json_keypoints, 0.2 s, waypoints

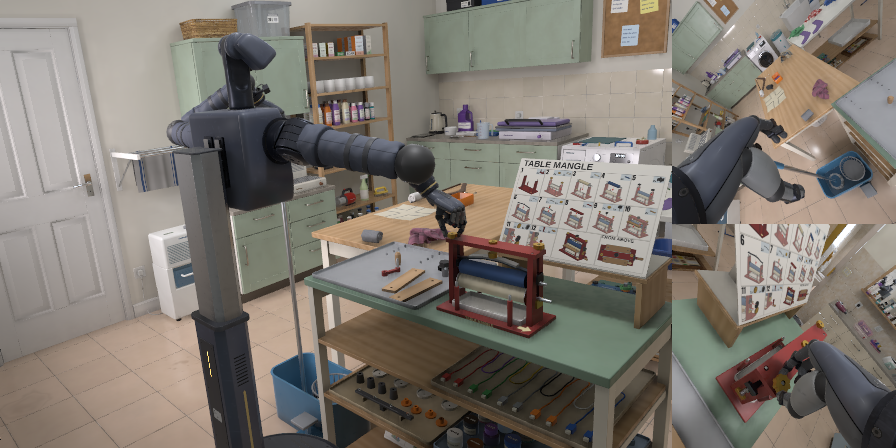R 438 -430 232, 0 -1 -100, 40 -92 0, 8, tips 7 31 123, 17 64 125, 6 44 66, -10 40 58, -21 40 53. L 412 346 511, 0 1 -100, -100 0 0, 75, tips 15 -2 125, 24 -92 125, 6 -92 126, -10 -40 66, -21 -40 59. Base. Camera -816 -1355 701, 64 73 -26, 74 -67 -8
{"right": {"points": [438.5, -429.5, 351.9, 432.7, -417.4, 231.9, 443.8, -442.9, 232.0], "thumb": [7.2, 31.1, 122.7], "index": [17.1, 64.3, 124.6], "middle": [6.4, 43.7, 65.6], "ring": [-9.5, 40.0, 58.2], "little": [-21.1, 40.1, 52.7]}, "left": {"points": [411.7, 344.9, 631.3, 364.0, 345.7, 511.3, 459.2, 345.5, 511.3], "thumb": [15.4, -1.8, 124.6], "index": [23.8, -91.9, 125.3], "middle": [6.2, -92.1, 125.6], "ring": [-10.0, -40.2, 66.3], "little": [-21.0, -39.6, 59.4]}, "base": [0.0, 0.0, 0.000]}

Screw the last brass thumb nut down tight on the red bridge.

{"right": {"points": [437.2, -431.0, 352.8, 434.3, -422.0, 232.8, 439.3, -441.4, 232.8], "thumb": [24.2, 75.1, 97.7], "index": [24.5, 21.0, 98.3], "middle": [6.3, 44.7, 63.6], "ring": [-10.4, 41.0, 57.3], "little": [-21.0, 41.1, 51.7]}, "left": {"points": [410.5, 344.4, 631.8, 362.8, 345.3, 511.8, 458.2, 345.1, 511.8], "thumb": [15.4, -1.7, 124.6], "index": [23.8, -91.9, 125.2], "middle": [6.2, -92.2, 125.6], "ring": [-10.0, -40.3, 66.0], "little": [-21.4, -39.5, 58.7]}}
